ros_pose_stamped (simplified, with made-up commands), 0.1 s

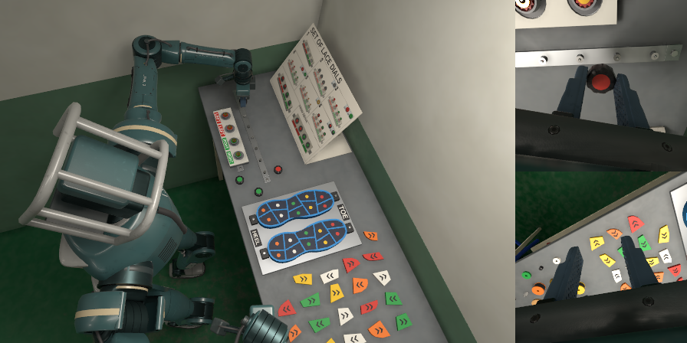R 350 -270 311, 0 0 -100, 0 100 0, 44. L 325 568 75, 0 2 -100, 0 100 2, 30. Base. Camera 317 -295 1156, 4 45 -89, 100 -4 3
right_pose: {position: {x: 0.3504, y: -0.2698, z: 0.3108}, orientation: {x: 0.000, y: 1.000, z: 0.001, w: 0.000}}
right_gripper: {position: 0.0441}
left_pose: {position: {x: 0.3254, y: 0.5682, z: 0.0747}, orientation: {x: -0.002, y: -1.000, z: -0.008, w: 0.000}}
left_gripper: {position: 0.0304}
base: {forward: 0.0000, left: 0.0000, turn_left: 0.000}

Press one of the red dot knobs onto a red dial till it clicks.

right_pose: {position: {x: 0.3502, y: -0.2699, z: 0.3106}, orientation: {x: 0.001, y: 1.000, z: 0.000, w: 0.001}}
left_pose: {position: {x: 0.2873, y: 0.5440, z: 0.0747}, orientation: {x: -0.002, y: -1.000, z: -0.003, w: 0.003}}
left_gripper: {position: 0.0178}
base: {forward: 0.0000, left: -0.0001, turn_left: 0.000}
